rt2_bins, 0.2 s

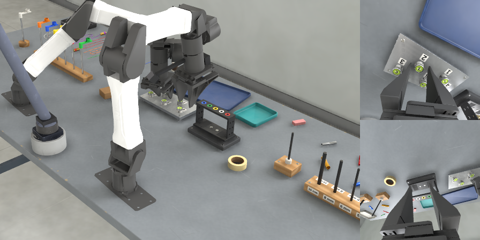R 308 -256 163, 17 0 -99, 1 100 0, 42. L 449 7 28, 1 -2 -100, 43 -90 2, 40. Camera -579 -1245 885, 57 65 -51, 76 -65 3

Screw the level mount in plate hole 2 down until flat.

0 128 128 128 128 128 128 112 129 130 133 125 126 161 118
